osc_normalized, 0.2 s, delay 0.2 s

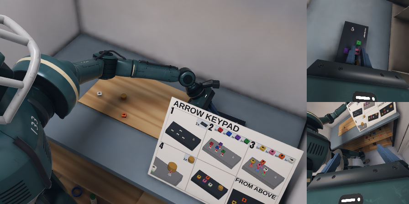R 343 -205 1179, -5 84 -55, 92 -17 -35, 110. L 492 584 852, 67 -11 -74, -18 -98 -2, 17. Base. Camera 491 -307 1852, -19 65 -73, 95 30 2

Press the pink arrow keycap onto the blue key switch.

[0.000, 0.000, 0.000, 0.000, 0.000, 0.000, -1.00, -0.001, 0.000, -0.024, 0.000, 0.000, 0.000, 1.00, 0.000, 0.000, 0.000]
